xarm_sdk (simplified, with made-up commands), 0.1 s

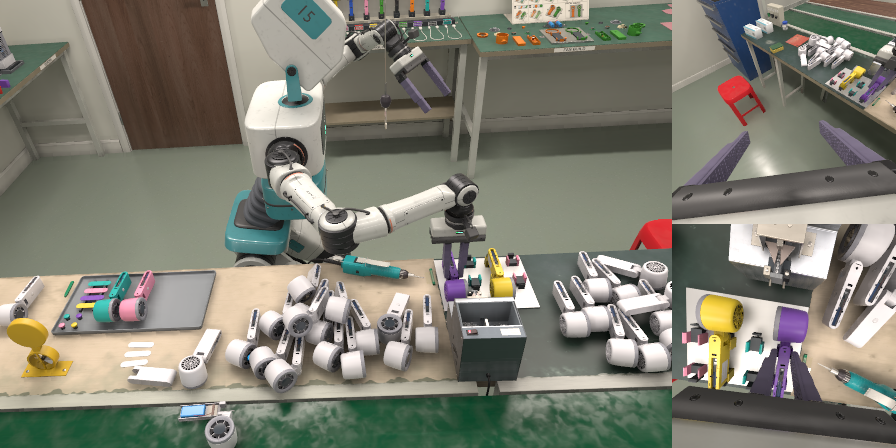R 484 -410 800, 0 0 -100, -100 -3 0, 25. L 494 112 1043, 59 -38 -71, -54 -84 0, 128. Base. Camera 260 -1418 1752, -6 79 -61, 100 2 -6
right.set_servo_cartesian([483.8, -410.3, 799.8, -179.9, 0.1, -88.4])
right.set_gripper_position(166)
left.set_servo_cartesian([493.7, 111.7, 1042.5, 179.9, -44.8, -32.9])
left.set_gripper_position(850)
base.move(0.0, 0.0, 0.0)

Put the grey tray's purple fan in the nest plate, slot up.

right.set_servo_cartesian([483.7, -410.2, 800.0, -179.9, 0.0, -88.4])
right.set_gripper_position(250)
base.move(-0.3, 0.0, 0.0)
